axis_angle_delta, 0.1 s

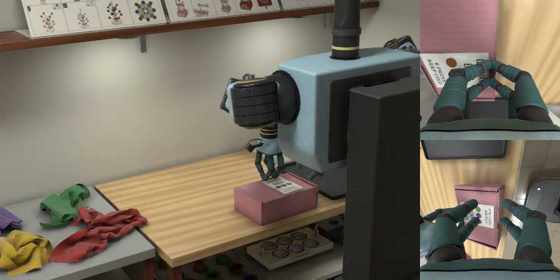R 361 -166 141, 37 -8 -93, -93 -3 -37, 39, tips 19 -28 131, 19 28 131, -19 28 131, -19 -28 132. L 491 -110 88, 0 0 -100, 100 2 0, 0, tips 18 6 128, 19 -4 128, -19 -5 129, -19 4 129. Base. Camera -971 953 827, 82 -47 -32, -51 -86 -3

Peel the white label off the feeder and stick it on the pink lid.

right position: 1.1 -4.9 2.1; rotation: 0.41 0.91 0.07 10.4; gripper: 4.0; thumb: 0.0 0.0 0.0; index: 0.0 0.0 0.0; middle: 0.0 0.0 0.0; ring: 0.0 0.0 0.0
left position: 0.0 0.1 -0.4; rotation: 0.98 0.00 0.21 0.4; thumb: 0.0 -2.2 -1.4; index: 0.0 3.2 -2.5; middle: 0.0 3.4 -2.6; ring: 0.0 -3.4 -2.7
base: 0.0 0.0 0.0
